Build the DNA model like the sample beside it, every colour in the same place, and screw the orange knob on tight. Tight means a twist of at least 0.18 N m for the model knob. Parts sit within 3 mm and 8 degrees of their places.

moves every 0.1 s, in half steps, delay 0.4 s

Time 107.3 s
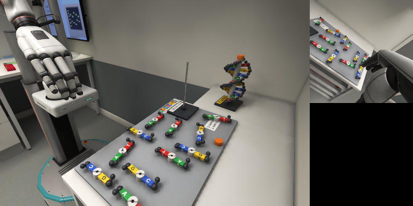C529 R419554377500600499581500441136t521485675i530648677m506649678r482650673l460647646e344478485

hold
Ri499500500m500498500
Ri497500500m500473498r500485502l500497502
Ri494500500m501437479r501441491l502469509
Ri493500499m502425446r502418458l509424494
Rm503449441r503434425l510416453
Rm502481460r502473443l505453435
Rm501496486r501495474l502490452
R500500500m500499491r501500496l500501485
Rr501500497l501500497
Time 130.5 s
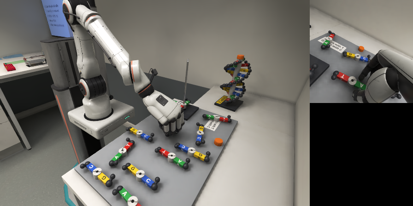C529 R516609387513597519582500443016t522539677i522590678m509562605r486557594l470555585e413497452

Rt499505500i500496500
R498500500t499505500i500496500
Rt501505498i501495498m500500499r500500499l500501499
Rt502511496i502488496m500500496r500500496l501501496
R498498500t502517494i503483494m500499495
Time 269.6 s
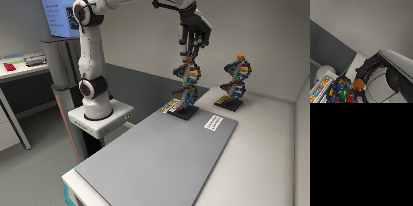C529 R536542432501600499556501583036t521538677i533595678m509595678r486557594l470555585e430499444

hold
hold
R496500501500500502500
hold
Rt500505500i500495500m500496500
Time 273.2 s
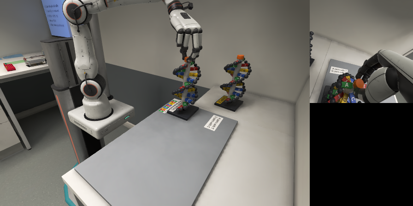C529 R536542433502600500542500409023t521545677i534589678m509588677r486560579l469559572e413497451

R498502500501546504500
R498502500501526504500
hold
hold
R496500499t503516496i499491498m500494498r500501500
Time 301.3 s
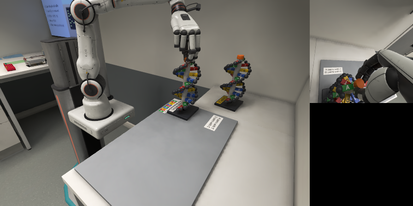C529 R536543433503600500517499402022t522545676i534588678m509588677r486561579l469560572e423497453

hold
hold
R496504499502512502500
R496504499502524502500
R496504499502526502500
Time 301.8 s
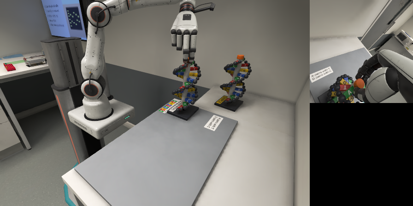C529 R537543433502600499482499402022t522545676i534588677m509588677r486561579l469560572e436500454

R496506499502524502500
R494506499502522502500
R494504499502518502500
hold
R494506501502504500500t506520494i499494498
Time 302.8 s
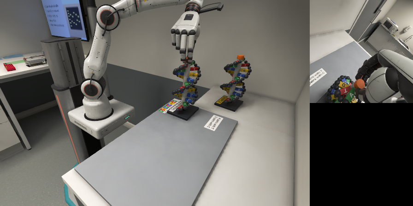C529 R537544433501600499458499409022t518544676i534586677m509589678r486561579l469560572e445503455

R492500500502472500500t500499500i500501500
R492500500502452500500t500499500i500502500m500502500
R494498501500436500500t499499500i500503500m500503500
R496496501500428498500t499497500i500504500m500504500
R496496501503430497500t499497499
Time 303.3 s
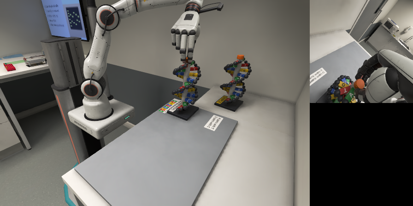C529 R537544433500600499461499408024t519543676i534587678m509589678r486561579l469560572e445503455

R496496501503444497500t500498500r500499502l500499502
R498496502500460498500t502500500i500502500r500498506l501497504
R498496502500478498500r500495507l502496506
Rt502500500i499502500r500498508l501498507
hold
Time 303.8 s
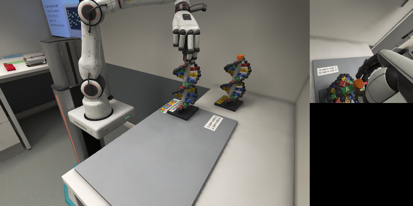C529 R536543433499600500516500401033t518539676i534592678m509594678r486561579l469560572e425498453

Rt501500500r500501505l500501504
Rr500500503l501500503
Rr500500503
R498500498r500499502
Rm500501500l500500501
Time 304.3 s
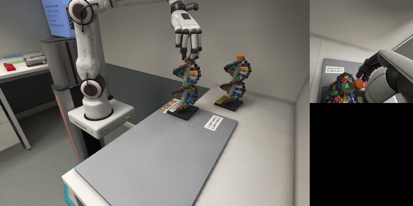C529 R536543433500600500534500406035t520538676i534594678m509594678r486558589l469556581e419497452

R498500498
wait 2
R498500498t501505500i500496500m500495500
R498502498
Rt500504500i500496500m500495500
Rt500499500i500496500m500495500
Ri500496500m500495500
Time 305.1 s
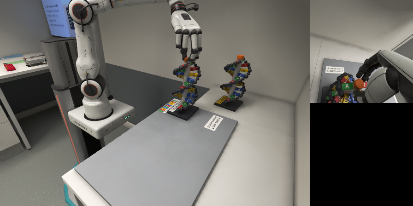C529 R536543433500600500534500406035t521538676i533594678m509595678r486557594l470556585e419497452

R498498500500502500500t500500499i500501500m500499500
R498500502500512500500t501508498i500498499m499497498r500500498l501500499
R498500502500526500500t501516497i499494498m499494497r500500496l501500496
R498502500500540500500t502520495i499491497m499491496r500500496
R498502500500548500500t502518495r500500496l501501496
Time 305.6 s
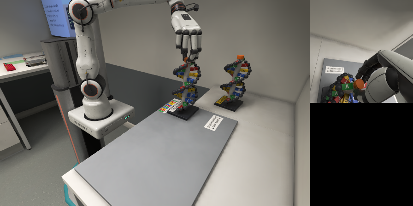C529 R537543433500600500534500406026t521541677i534588678m509588678r486557594l470556585e419497452

R498502500500542502500t504518495i498491498m500489496r500500496l501501496
R498502498502530502500t507518495i498492498r500500496
R497502497502516502500r500501496l500501497
Rt510518496r500501496l500501497
hold
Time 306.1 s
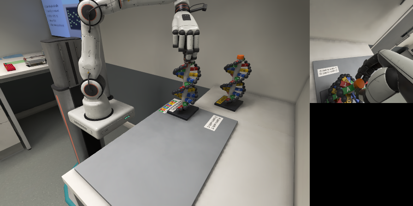C529 R537544433501600500503500400022t517545676i534587677m509588678r486557589l470556580e427498453

R496502499500502500500t511518495r499501497l500501497
hold
Rt512519495r499502498l500501498
R498502500502504500500
R498504500502512500500
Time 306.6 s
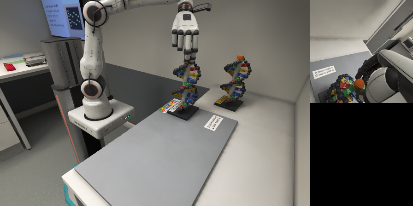C529 R537544433501600500494500400022t516544676i534587677m509588678r486557583l470558575e432499454

R498504500500522502500t512518495i497491497m499490496r500502499
R500504498500528502500
R500504498500526500500
R498504498500522500500t514519495
R498504498500520502500
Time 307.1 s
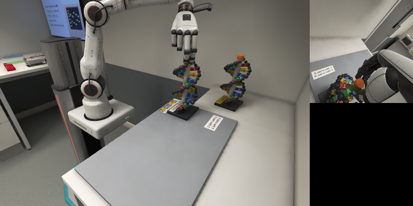C529 R536544433501600500488500401021t517545676i534588678m509587678r486559580l469559573e433499454

hold
hold
R496502499
hold
Rt507515496i499494498m500493497
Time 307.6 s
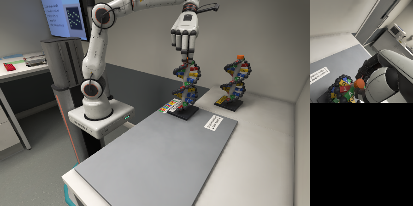C529 R537544433501600499469499405022t520544676i533587677m509588678r486561580l469559572e441501455

Rt502505499i500498499m500497499
R496500499t500499500i500501500m500501500
R496496499t500499500i499501500
R496488499502502500500t501498500i499502500m500502500
R496470499t501498500i500502500m500502500
R492456500500498500500t501495500i500505500m500506500r500499502l500499502
R463452508500478500500t501490500i500512500m500511500r500498506
R433458516500458500500t500490500i500511501m500511500r500499505l501497507
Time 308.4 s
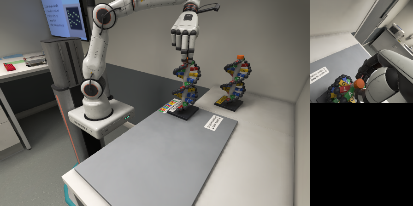C529 R537544433500600500468500405026t520542676i534589677m509589678r486561580l469559572e442502455

R414460518500448498500t500494500r500498509l501498505
R415468514500446498500
R420474511500446500500i500501500r500499506l500500502
R425478508500448500500l500500502
R440484503500460500500r500500502l500500502
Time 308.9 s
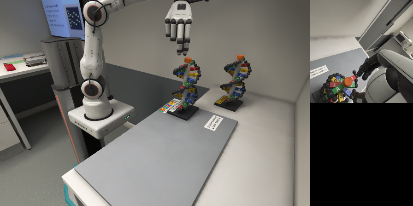C529 R527533435500600500488500401050t521531677i534602678m509602678r486559586l469556578e432499454

R457490501502472500500l501500502
R480496500502486500500l501500502
Rl501500502
Rl500500502
hold
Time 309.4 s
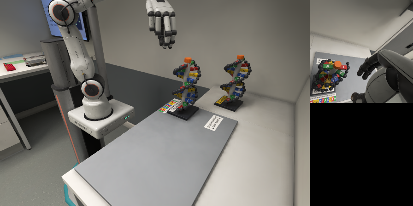C529 R508527438500600500533500405052t521530677i534603678m509603678r486557593l469556581e399498448

hold
R498498500
hold
hold
hold
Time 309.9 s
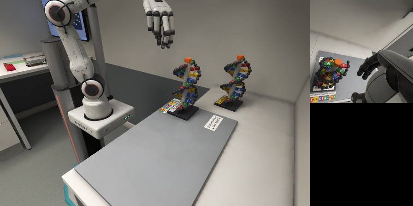C529 R507527439500600500536500407052t521530677i534603678m509603678r486557594l469556584e395499448

R498500498
hold
hold
hold
hold
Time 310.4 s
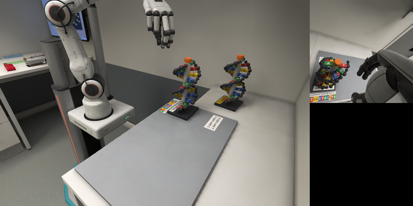C529 R507527439500600500536500407052t521530677i534603678m509603678r486557594l469556584e396499448

done
